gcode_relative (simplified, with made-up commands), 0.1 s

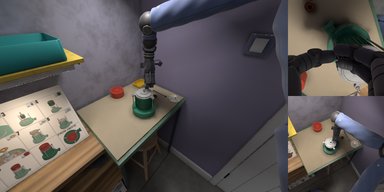R 748 -129 158, -12 5 -99, -99 -9 12, 0, tips 0 -12 158, 15 5 157, -15 13 161. Base. Head -8 36. Camera 143 -17 537, 80 -12 -60, -15 -99 0

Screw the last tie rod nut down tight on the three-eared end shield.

G91 G1 X-1.4 Y-0.1 Z0.1 A-1.5 B0.5 C-10.4 S0.0
